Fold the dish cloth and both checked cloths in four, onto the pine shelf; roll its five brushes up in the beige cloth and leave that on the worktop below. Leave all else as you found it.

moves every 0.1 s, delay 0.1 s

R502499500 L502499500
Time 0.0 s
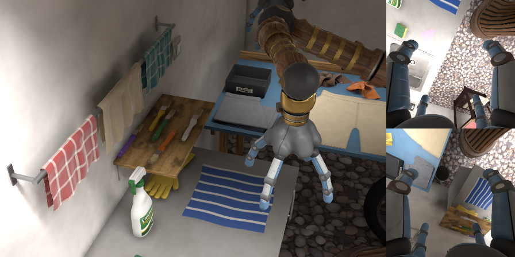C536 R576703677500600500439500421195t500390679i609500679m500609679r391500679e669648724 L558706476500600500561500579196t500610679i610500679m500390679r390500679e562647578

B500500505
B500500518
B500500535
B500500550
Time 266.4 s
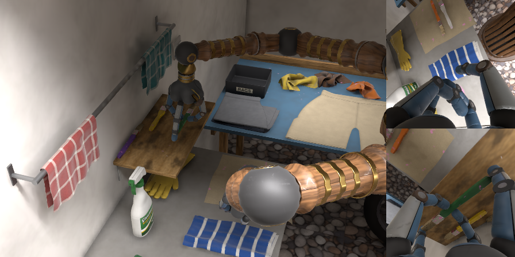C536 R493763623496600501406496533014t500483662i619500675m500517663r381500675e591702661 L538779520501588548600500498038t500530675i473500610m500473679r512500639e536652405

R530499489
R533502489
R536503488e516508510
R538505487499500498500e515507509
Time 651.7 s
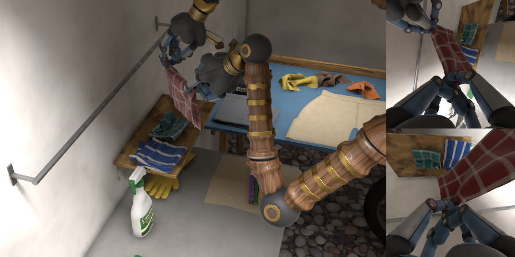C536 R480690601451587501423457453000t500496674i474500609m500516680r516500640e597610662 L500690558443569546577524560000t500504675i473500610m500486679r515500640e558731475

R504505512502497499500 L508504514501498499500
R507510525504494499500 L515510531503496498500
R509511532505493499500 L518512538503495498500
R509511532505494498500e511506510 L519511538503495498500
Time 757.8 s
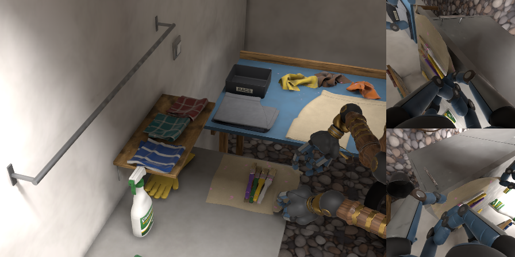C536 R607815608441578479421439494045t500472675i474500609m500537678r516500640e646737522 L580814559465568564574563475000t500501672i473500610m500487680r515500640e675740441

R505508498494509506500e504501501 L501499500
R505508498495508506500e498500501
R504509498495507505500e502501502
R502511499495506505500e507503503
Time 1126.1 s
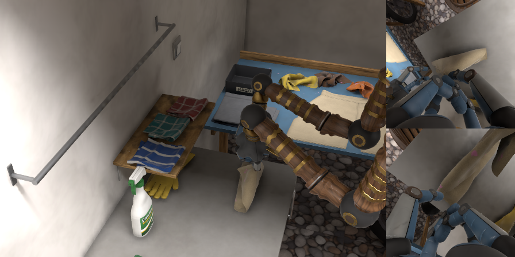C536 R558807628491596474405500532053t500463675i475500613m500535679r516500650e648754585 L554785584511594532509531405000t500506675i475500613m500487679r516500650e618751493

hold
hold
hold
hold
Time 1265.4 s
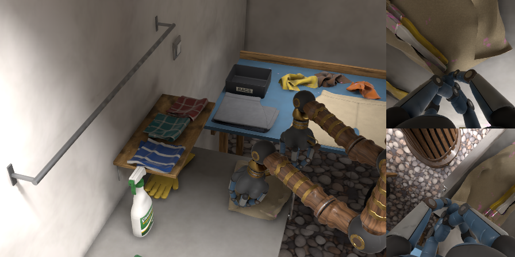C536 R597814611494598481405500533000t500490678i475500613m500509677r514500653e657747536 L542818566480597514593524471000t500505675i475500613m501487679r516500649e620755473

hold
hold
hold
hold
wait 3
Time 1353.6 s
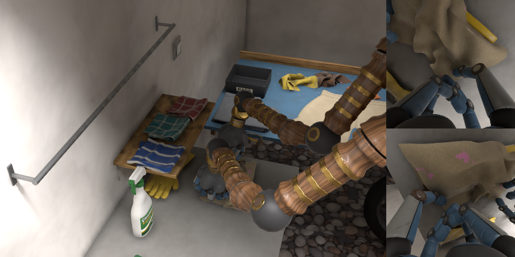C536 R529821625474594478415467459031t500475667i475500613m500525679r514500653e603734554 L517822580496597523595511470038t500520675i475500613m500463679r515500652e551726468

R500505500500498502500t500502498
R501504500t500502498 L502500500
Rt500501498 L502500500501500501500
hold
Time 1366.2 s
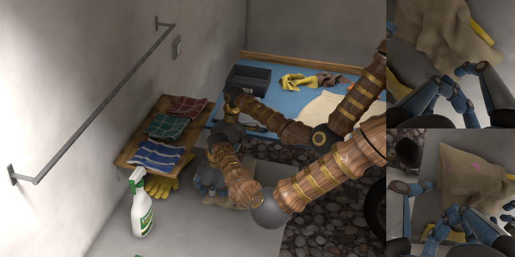C536 R530813626490599489435485426078t500428679i475500613m500525679r514500653e607737555 L518818580497598519597507477043t500526668i475500613m500463679r515500651e550726470

R509489506501507498500 L503494500496489498500t500498498
R511489507502508497500 L502495500496488498500t500498498
R512489508502508497500e495496498 L502496499496488498500t500499498e497496511
R513490510502508497500e494496498 L502497499496487499500e497496510
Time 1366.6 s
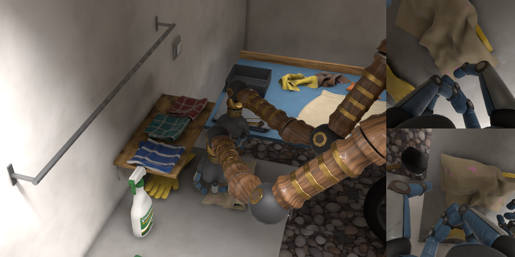C536 R535808629492599492426488434078t500428679i475500613m500525679r514500653e607737554 L518815580499599511600502495041t500523665i475500613m500463679r515500651e550725473

R514490511502508497500 L501497499497487499500
R515491512502508497500 L502497499497487498500
R515493513502508497500 L502497499496488499500
R515494513502508497500 L501498500496489499500t500500501
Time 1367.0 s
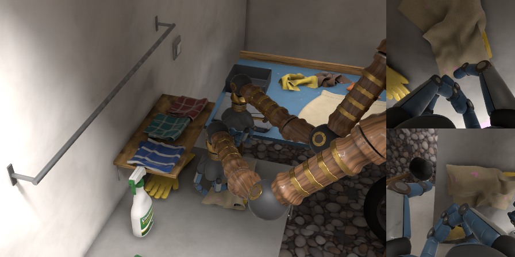C536 R540804634495600495419493442078t500428679i475500613m500525679r514500653e606736553 L519814579499600507599500513040t500523664i475500613m500463679r515500651e550725476

R514495513502507498500 L501499500497490499500
R513497513502506498500 L501499499498490499500
R512498511502506498500e495497503 L502498500498491500500t500500501
R511498509502505498500 L501498500498493500500t500501502
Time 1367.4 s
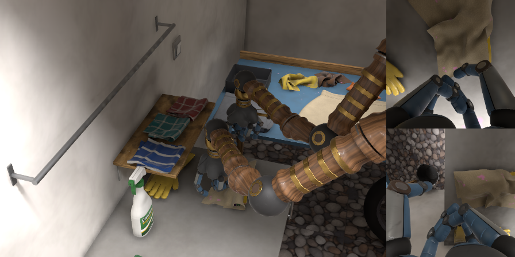C536 R546803640498600498413497451078t500428679i475500613m500525679r514500653e607737554 L519814579500600502596499529040t500523665i475500613m500463679r515500651e550725480

R508499506501503499500 L501499499498495499500
R504499503 Lt500501502
Lt500501502
R501499499 Lt500501502
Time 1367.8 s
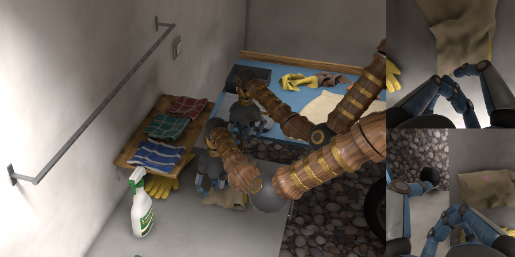C536 R549802643499600500410499456078t500428679i475500613m500525679r514500653e606736555 L519813579501600499593499537041t500524667i475500613m500463679r515500651e551725482

Lt500502502
Lt500502502
Lt500501501
R501499499 Lt500499498
Lt500501499
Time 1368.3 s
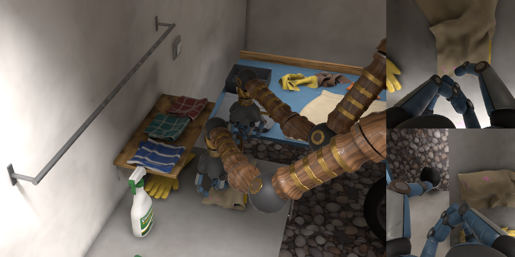C536 R549802643499600500410499456078t500428679i475500613m500525679r514500653e606736555 L519813579501600499593499536044t500527669i475500613m500463679r515500651e551725482

Lt500501499
Lt500500499
Lt500499498
hold
Rt500495502i506500515m500510504r490500510 Lt500499498
Rt500484503i539500555m500536508r459500525 Lt500498498
Rt500470502i585500571m500564505r411500532 Lt500498498
Rt500469499i625500552m500569498r399500518 Lt500498498
Rt500481498i594500521m500554492r423500505 Lt500498498
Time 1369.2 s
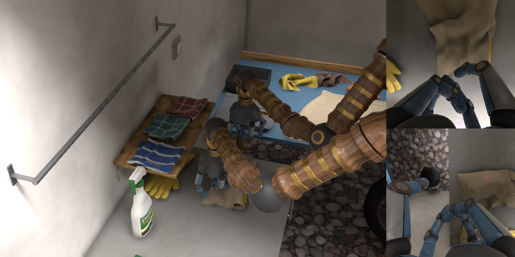C536 R549802643499600500410499456107t500418681i488500644m500544685r493500670e606736555 L519813579501600499593499536042t500524666i475500613m500463679r515500651e551725482

R501499499t500490498i564500496r449500492
Rt500494498i527500493
hold
hold
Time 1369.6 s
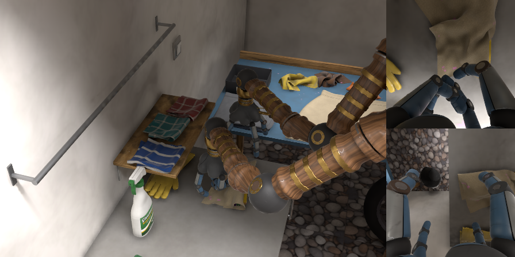C536 R549802643499600500410499456195t500392680i600500682m500607680r399500682e606736555 L519813579501600499593499536040t500522664i475500613m500463679r515500651e551725482

Rt500505501i500500499m500499500r500500499 Lt500518510i506500521m500502500r489500510
Rt500518501i493500500m500493500r507500500 Lt500573515i554500566m500505500r456500528
Rt500516500i488500500m500488500r512500500 Lt500564513m500505500
Ri488500500m500489500r512500500 Lt500547504m500505500
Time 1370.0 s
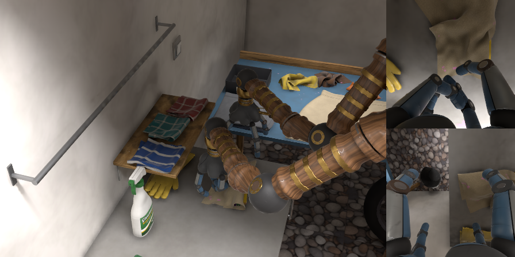C536 R549802643499600500410499456192t500395679i607500679m500607679r393500679e606736555 L519813579501600499593499536060t500544675i480500631m500464679r501500664e551725482

Rt500504500i489500500m500490500r511500500 Lt500515499m500505500
Rt500503500i489500500m500489500r511500500
Rt500504500i488500500m500489500r511500500 Lt500500499
Rt500505500i488500500m500489500r511500500 Lt500493499
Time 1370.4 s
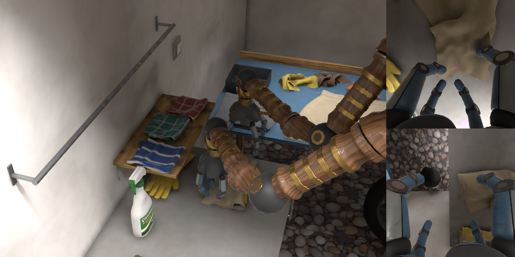C536 R549802643499600500410499456166t500407679i592500679m500593679r408500679e606736555 L519813579501600499593499536102t500592680i528500679m500470679r472499679e551725482

Rt500507500i488500500m500489500r511500500 Lt500487499
Rt500508500i488500500m500489500r511500500 Lt500484500
Rt500508500i488500500m500489500r511500500 Lt500484500
Rt500508500i488500500m500489500r511500500 Lt500487500
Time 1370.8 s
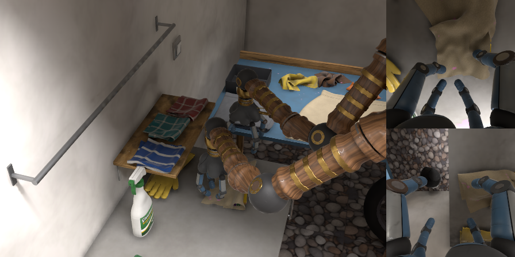C536 R549802643499600500410499456145t500415679i578500679m500579679r421500679e606736555 L519813579501600499593499536089t500580679i529500679m500471679r472499679e551725482

Rt500509500i488500500m500489500r512500500 Lt500488500
Rt500509500i488500500m500488500r512500500 Lt500488500
Rt500509500i488500500m500488500r512500500 Lt500488500
Rt500511500i488500500m500488500r512500500 Lt500488500
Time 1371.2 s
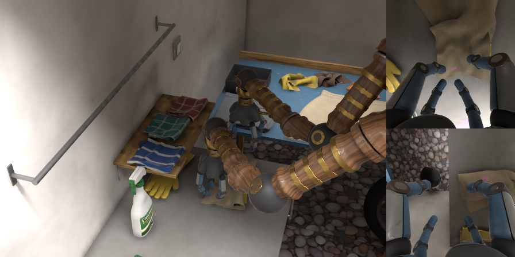C536 R549802643499600500410499456122t500425679i564500679m500566679r435500679e606736555 L519813579501600499593499536073t500564679i529500679m500471679r472499679e551725482

Rt500512500i488500500m500487500r513500500 Lt500488500
Rt500512500i488500500m500487500r513500500 Lt500488500
Rt500512500i488500500m500487500r513500500 Lt500488500
Rt500512500i487500500m500487500r513500500 Lt500488500
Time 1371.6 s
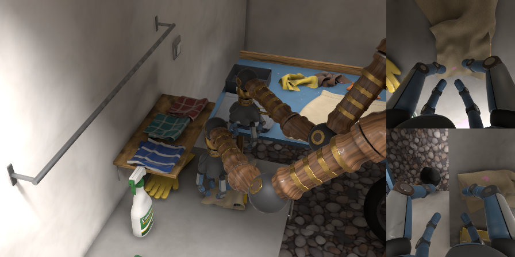C536 R549802643499600500410499456093t500439679i550500679m500552679r449500679e606736555 L519813579501600499593499536058t500549679i529500679m500471679r472499679e551725482

Rt500513500i487500500m500487500r513500500 Lt500488500
Rt500513500i487500500m500486500r513500500 Lt500488500
Rt500513500i494500500m500488500r506500500 Lt500497498i493500497m500507497r506501497
Rt500513499i494500499m500493499r507500499 Lt500499500i500501500m500500499r499501500
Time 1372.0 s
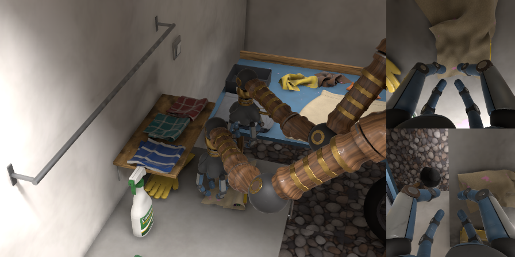C536 R549802643499600500410499456063t500454679i535500679m500537680r464500680e606736555 L519813579501600499593499536043t500534679i529500679m500471679r472499679e551725482

Rt500513499m500496499 Lt500499500i499500500m500501500r501500500
Rt500504498i490500496m500491496r510500496 Lt500492498i494500497m500507497r507500497
Rt500500501i499500500m500499500r501500500 Lt500486494i484500492m500516492r517500491
Rt500502501i500500501r500500501 Lt500498501i503500501m500497501r497500501
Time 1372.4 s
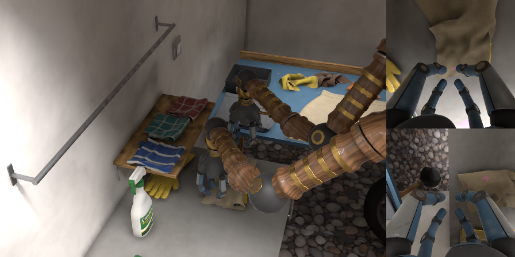C536 R549802643499600500410499456042t500468678i530500679m500530679r470500679e606736555 L519813579501600499593499536039t500532679i527500678m500473678r473500679e551725482

Rt500508498i493500497m500492497r508500497
Rt500501500i501500501m500502501r499500501
Rt500501501
Rt500498501 Lt500501500r498500500
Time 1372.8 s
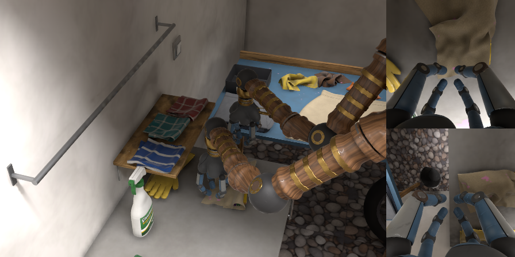C536 R549802643499600500410499456031t500473677i524500677m500523677r477500677e606736555 L519813579501600499593499536035t500528679i527500678m500473678r473500679e551725482

hold
Rr499500500
hold
hold
hold
Rt500500501
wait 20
L500504501
L499510502
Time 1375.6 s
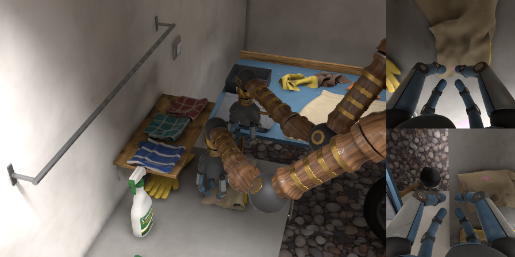C536 R549802643499600500410499456038t500471679i528500679m500529679r471500679e606736555 L519813579501600499593499536038t500529679i529500679m500472679r471500679e551725482

L498512502
L498511502
L499511502
L500510501e499498507
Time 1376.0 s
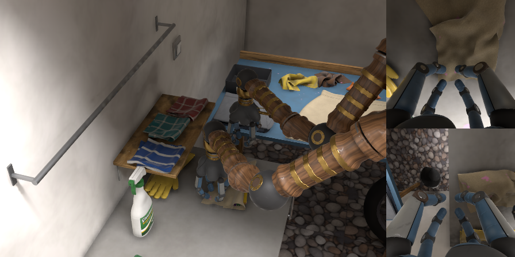C536 R549802643499600500410499456038t500471679i528500679m500529679r471500679e606736555 L518818580501600499593499537038t500529679i529500679m500472679r471500679e551725485

L500506501501500501500e498497504
L500501500
hold
hold
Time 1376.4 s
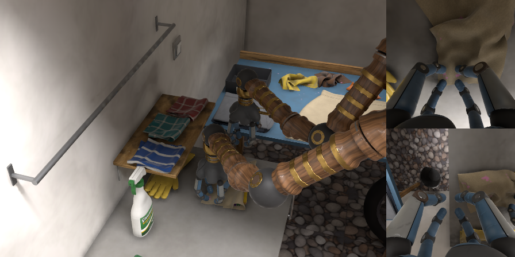C536 R549802643499600500410499456038t500471679i528500679m500529679r471500679e606736555 L517822581501600500593500537038t500529679i529500679m500472679r471500679e551724486

hold
L501500499
L501501499
L501502499
L501502499
